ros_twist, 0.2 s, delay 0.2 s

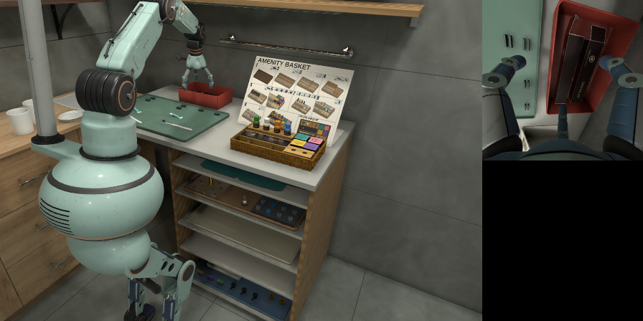R 646 184 938, 17 10 -98, 93 -35 12, 122, tips 0 -69 147, 59 35 147, -59 35 147. Base. Camera -613 -717 1390, 77 40 -50, 47 -88 2

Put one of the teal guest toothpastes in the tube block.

twist: {linear: {x: -0.242, y: -0.019, z: -0.057}, angular: {x: 0.70, y: 0.65, z: -1.30}}
gripper: {position: 0.092}
thumb: {thumb_x: 0.000, thumb_y: 0.028, thumb_z: 0.001}
index: {index_x: -0.030, index_y: -0.019, index_z: 0.000}
middle: {middle_x: 0.030, middle_y: -0.019, middle_z: 0.000}
cmd_vel: {linear: {x: 0.000, y: 0.000}, angular: {z: 0.00}}
